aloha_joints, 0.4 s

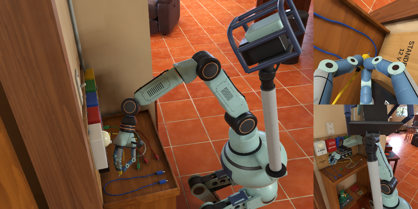R joints -6 11 91 38 46 -19, 587 169 80, 32 50 -81, 94 -7 33, 5, tips 0 -13 146, 4 2 144, -12 8 146. Torso joints 19. Base. Camera 589 1074 966, -15 -82 -55, -98 21 -5
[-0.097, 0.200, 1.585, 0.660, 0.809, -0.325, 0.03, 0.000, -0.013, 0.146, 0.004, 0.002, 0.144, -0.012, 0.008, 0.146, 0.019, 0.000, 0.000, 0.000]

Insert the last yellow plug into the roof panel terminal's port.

[-0.026, 0.018, 1.645, 0.658, 0.779, -0.225, 0.00, 0.000, 0.000, 0.139, 0.001, 0.001, 0.142, 0.001, -0.007, 0.136, 0.019, 0.000, 0.000, 0.000]
